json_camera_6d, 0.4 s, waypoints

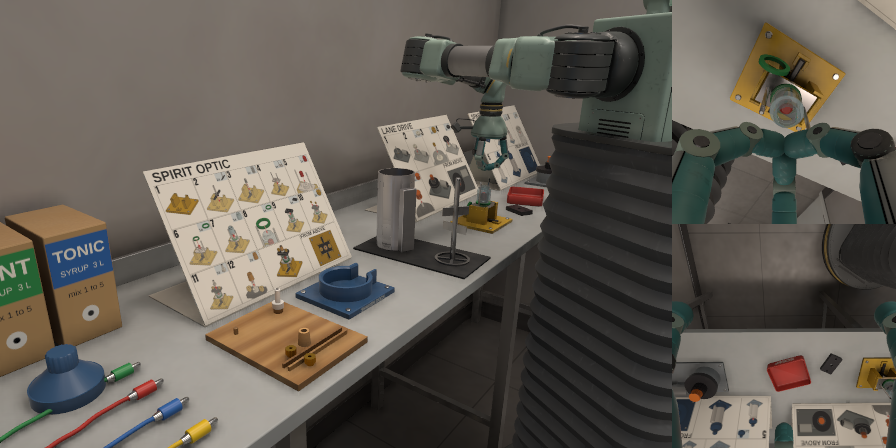R 868 -376 1384, 0 95 32, -94 11 -31, 142, tips 0 -82 147, 71 41 147, -71 41 147. L 419 -153 1390, 1 95 32, -34 -30 89, 0, tips 0 8 134, 7 -3 134, -6 -3 134. Base. Camera 458, -1 -95 -32
{"right": {"position": [0.868, -0.376, 1.384], "rotation": [0.331, 0.296, -0.896, -0.944, 0.107, -0.313], "gripper": 0.142, "thumb": [0.000, -0.082, 0.147], "index": [0.071, 0.041, 0.147], "middle": [-0.071, 0.041, 0.147]}, "left": {"position": [0.419, -0.153, 1.390], "rotation": [-0.942, 0.113, -0.317, -0.337, -0.299, 0.893], "gripper": 0.000, "thumb": [0.000, 0.008, 0.134], "index": [0.007, -0.003, 0.134], "middle": [-0.006, -0.003, 0.134]}, "base": [0.000, 0.000, 0.000]}

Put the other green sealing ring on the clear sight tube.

{"right": {"position": [0.868, -0.376, 1.385], "rotation": [0.331, 0.296, -0.896, -0.944, 0.107, -0.313], "gripper": 0.142, "thumb": [0.000, -0.082, 0.147], "index": [0.071, 0.041, 0.147], "middle": [-0.071, 0.041, 0.147]}, "left": {"position": [0.410, -0.152, 1.386], "rotation": [-0.863, -0.154, 0.480, 0.505, -0.276, 0.818], "gripper": 0.000, "thumb": [0.000, 0.005, 0.132], "index": [0.002, -0.002, 0.132], "middle": [-0.002, -0.001, 0.132]}, "base": [0.000, 0.000, 0.000]}
